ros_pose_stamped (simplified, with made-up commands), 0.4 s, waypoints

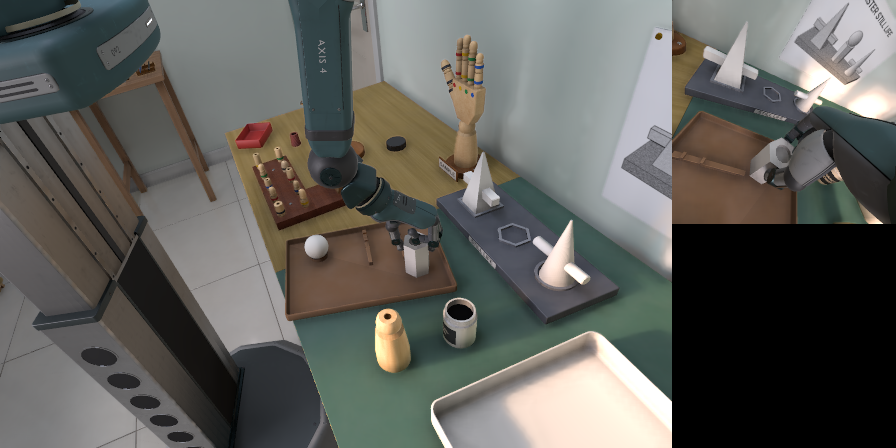R 512 -35 67, 2 10 -99, 97 -26 0, 23, tips 15 20 124, 15 73 125, 6 43 73. Camera 434 -569 602, -8 76 -65, 98 -4 -17
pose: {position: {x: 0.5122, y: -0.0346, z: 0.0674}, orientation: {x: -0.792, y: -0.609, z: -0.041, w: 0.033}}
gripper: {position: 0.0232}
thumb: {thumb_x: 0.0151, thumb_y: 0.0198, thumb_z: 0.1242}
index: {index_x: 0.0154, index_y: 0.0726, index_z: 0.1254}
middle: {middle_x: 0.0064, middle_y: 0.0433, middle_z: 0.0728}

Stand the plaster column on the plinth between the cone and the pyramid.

pose: {position: {x: 0.5123, y: -0.0344, z: 0.0878}, orientation: {x: -0.791, y: -0.609, z: -0.041, w: 0.033}}
gripper: {position: 0.0075}
thumb: {thumb_x: 0.0171, thumb_y: 0.0403, thumb_z: 0.1191}
index: {index_x: 0.0174, index_y: 0.0522, index_z: 0.1202}
middle: {middle_x: 0.0064, middle_y: 0.0433, middle_z: 0.0686}
